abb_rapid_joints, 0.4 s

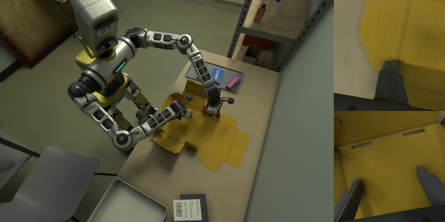R joints 72 18 -81 86 83 -69 -25, 458 46 18, 0 41 -91, 100 0 0, 79. L joints 96 13 -117 57 93 -56 47, 643 116 31, 36 1 -93, 1 -100 0, 0. Torso joints 335. Base. Camera 654 -424 908, -28 42 -86, 87 49 -5
T_ROB_R: MoveAbsJ [72.4,18.2,-81.4,86.1,83.4,-69.4,-25.4], vmax, fine, tool0;
T_ROB_R: g_MoveTo 78.7;
T_ROB_L: MoveAbsJ [95.6,13.5,-117.2,57.0,93.2,-56.4,46.7], vmax, fine, tool0;
T_ROB_L: g_MoveTo 0.0;
Set_torso [334.9];
Set_base [0.0,0.0,0.0];

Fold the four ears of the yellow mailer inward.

T_ROB_R: MoveAbsJ [71.6,17.8,-82.2,85.3,82.7,-69.0,-25.8], vmax, fine, tool0;
T_ROB_R: g_MoveTo 78.9;
T_ROB_L: MoveAbsJ [97.8,16.0,-117.5,63.7,92.0,-57.2,50.6], vmax, fine, tool0;
